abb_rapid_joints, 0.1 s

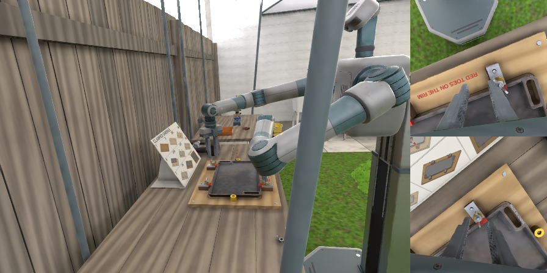R joints 76 28 -82 72 -102 87 89, 724 -206 888, 0 0 -100, -71 -70 0, 35. L joints 62 16 -85 117 64 -99 84, 438 -8 854, 1 0 -100, 23 97 0, 40. Torso joints 752. Base. Camera 487 1111 1372, 20 -94 -27, -98 -18 -8
T_ROB_R: MoveAbsJ [75.9,27.8,-82.5,71.6,-102.2,87.0,88.8], vmax, fine, tool0;
T_ROB_R: g_MoveTo 35.2;
T_ROB_L: MoveAbsJ [62.2,16.4,-84.6,116.9,64.2,-99.2,83.8], vmax, fine, tool0;
T_ROB_L: g_MoveTo 39.8;
Set_torso [752.4];
Set_base [0.0,0.0,0.0];

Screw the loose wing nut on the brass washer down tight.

T_ROB_R: MoveAbsJ [75.9,27.8,-82.5,71.5,-102.3,86.9,88.8], vmax, fine, tool0;
T_ROB_L: MoveAbsJ [61.0,18.5,-84.4,120.4,63.5,-100.2,92.4], vmax, fine, tool0;
Set_torso [753.3];
Set_base [-0.3,-0.1,0.0];
